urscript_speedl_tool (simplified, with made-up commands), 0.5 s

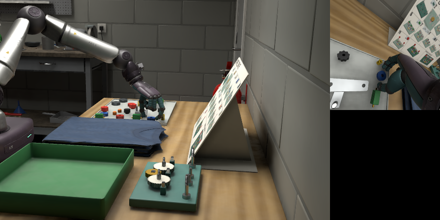R -47 381 1482, -1 100 0, 93 1 -38, 45, tips 15 16 124, 24 77 126, 6 75 126, -10 41 66, -21 39 60. Base. Camera 412, 0 24 97, 100 -2 0

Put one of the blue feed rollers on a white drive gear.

speedl(in_tool([0.000, 0.001, 0.007, -0.02, 0.00, 0.00]), a=5)
rq_move(148)
set_thumb([0.000, 0.003, 0.000])
set_index([0.000, -0.001, 0.000])
set_middle([0.000, -0.001, -0.002])
set_ring([0.000, -0.002, 0.001])
set_little([-0.001, 0.002, 0.000])
set_base([0.000, 0.000, 0.000])
